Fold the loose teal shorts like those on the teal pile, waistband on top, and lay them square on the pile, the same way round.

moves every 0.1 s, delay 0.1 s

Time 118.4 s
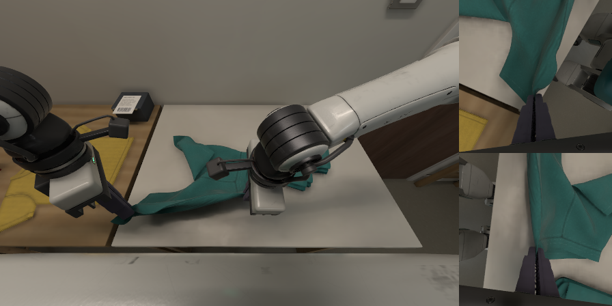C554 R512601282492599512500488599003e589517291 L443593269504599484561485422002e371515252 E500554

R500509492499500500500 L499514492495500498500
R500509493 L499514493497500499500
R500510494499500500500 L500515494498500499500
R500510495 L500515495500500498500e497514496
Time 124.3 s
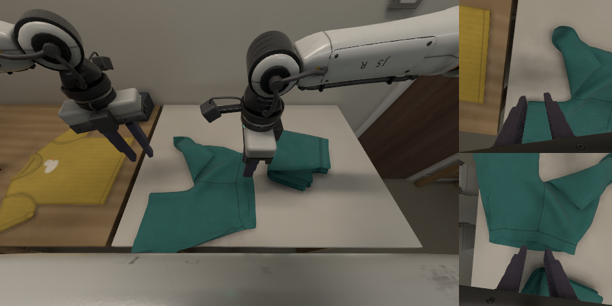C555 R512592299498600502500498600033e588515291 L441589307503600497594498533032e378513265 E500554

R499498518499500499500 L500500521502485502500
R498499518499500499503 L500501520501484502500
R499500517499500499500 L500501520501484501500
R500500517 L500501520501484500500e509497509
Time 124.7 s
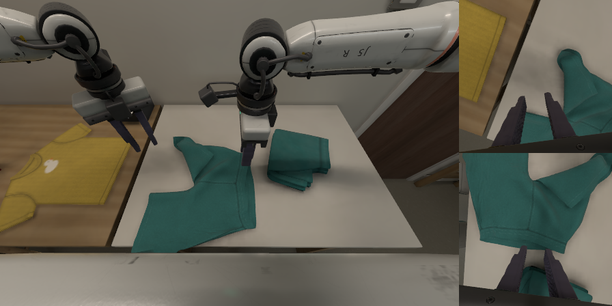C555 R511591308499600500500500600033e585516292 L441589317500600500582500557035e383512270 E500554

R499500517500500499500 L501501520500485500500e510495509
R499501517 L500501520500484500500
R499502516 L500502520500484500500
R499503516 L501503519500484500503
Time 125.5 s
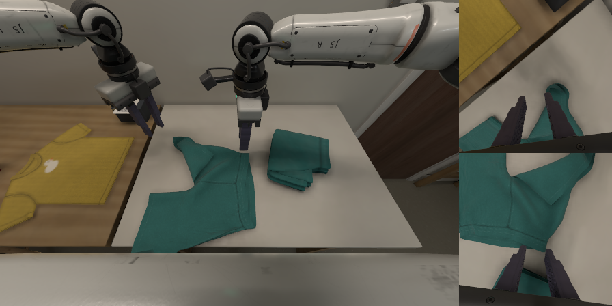C554 R511593322500600499500501600036e580518294 L442591334501600500549500587038e391511278 E500554

R499506516 L501505520500484500500
R499506516500500500505 L501505520501484500500
R499506516 L500506519501484500500
R499507516 L500507519500484500500
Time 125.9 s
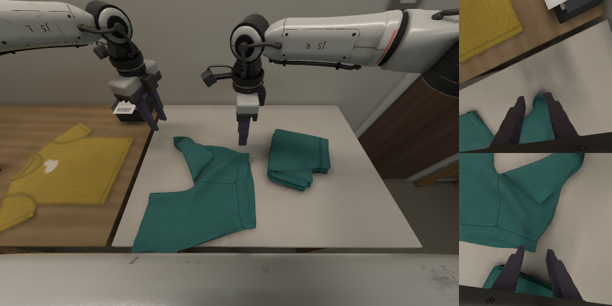C554 R510596329500600499500501600041e577520295 L442594342501600500527500596038e397513283 E500554

R500507517 L501507520500485500500
R500507515 L502506519500486500500
R499505509 L501503511501491500500
L500501503
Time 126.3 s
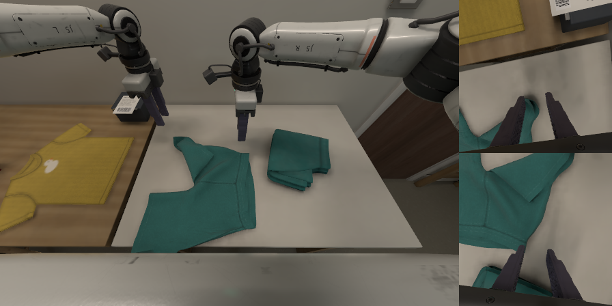C555 R510599335500600499500501600041e573522296 L443596350501600499505501600038e403516287 E500554

hold
hold
R501502500 L499501497501506498500
R502503498 L498501494502511496500
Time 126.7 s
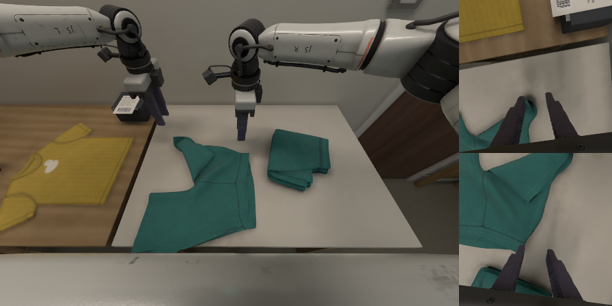C555 R510599336500600500500500600041e573523296 L443596350501600500505500600038e403516288 E500554

R502504497 L497502492503513495500
R502504497 L498502491503513495500
R501505497 L499502492502513495500e486500490
R501504497 L499502493502513495500
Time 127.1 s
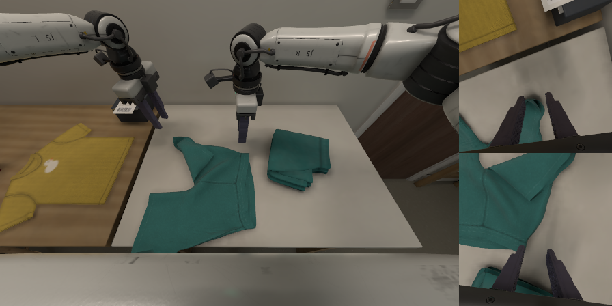C554 R511601335500600500500500600041e574523296 L442597347509600503524495597038e396517283 E500554

R502504497 L499502493502513495500
R502504497 L498504493503514495500
R501505497500500501500 L499504494503514495500
R501504497 L499503495502513495500
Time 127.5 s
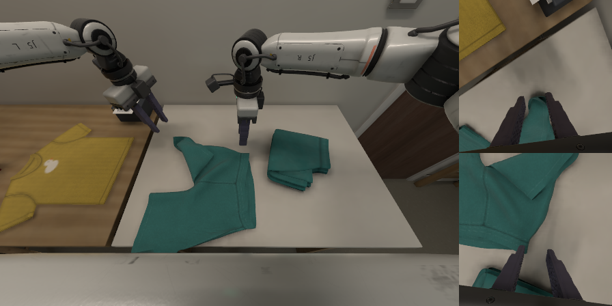C554 R511603333500600500500500600041e576524296 L441599344518598505545487588038e389519278 E500554

R502504497 L500503495502513495500
R502504497 L500504495502513495500
R501504497 L500504495502513495500
R501504498 L500504496503513494500
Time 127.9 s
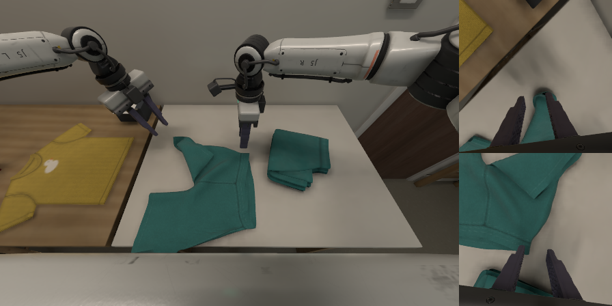C554 R512604332500600500500500600041e577525296 L441600342525597504559482579038e386522276 E500554

R501504498 L500504497503513495500
R501504497 L501504497502513495500
R502505497 L502504498502513495500
R502505497500501500500 L501505499503513495500
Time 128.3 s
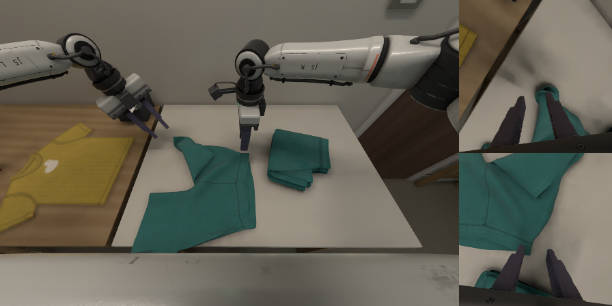C554 R512606331500600500500500600041e578526296 L441602341533594502571474565038e383525274 E500554

R502504497 L502504500505512495500
R502504497 L502505500507511495500
R501504497 L503505501508511495500
R501504497 L504506500508511495500
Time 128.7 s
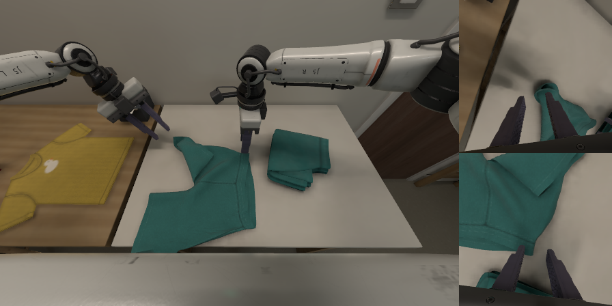C554 R513608329500600500501500600041e579526296 L442604340541591503579463549038e381529273 E500554

R502505497 L504506501508510494500
R502505497 L504506501508510494500
R501504497 L505506501508511495500
R501504497 L506506501508511495500
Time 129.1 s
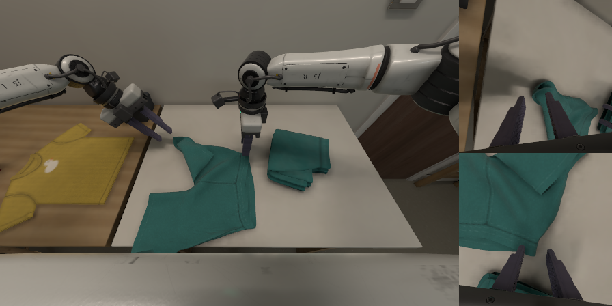C554 R514610328500600500501500600041e580527295 L444606341549587506582451530038e379533270 E500554

R501504498 L506507502508510495500
R501504498 L506508502507509495500
R501506498 L506508501505506497500
R501509499 L507508501e503502504
